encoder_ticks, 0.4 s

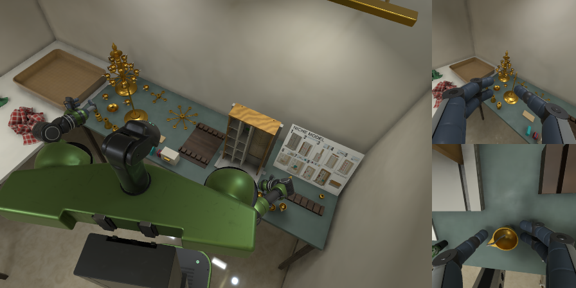R joints 42 17 55 44 -94 58, 464 -438 831, 9 12 -99, -28 -95 -15, 53, tips 0 -36 145, 12 34 146, -12 35 147. L joints 49 11 141 70 -97 76, 501 435 1375, 91 25 -35, 26 -97 -1, 34, tips 0 26 145, 12 -25 147, -12 -25 146. Torso joints 786. Base. Camera -217 -183 2276, 56 2 -83, 14 -99 6
2530,2245,2676,2547,975,2706,53,0,-36,145,12,34,146,-12,35,147,2605,2173,3656,2846,943,2914,34,0,26,145,12,-25,147,-12,-25,146,786,0,0,2048

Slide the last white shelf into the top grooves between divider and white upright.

2538,2217,2791,2552,907,2761,54,0,-37,145,12,34,146,-12,36,147,2605,2173,3656,2846,943,2914,34,0,26,145,12,-25,147,-12,-25,146,786,0,0,2048
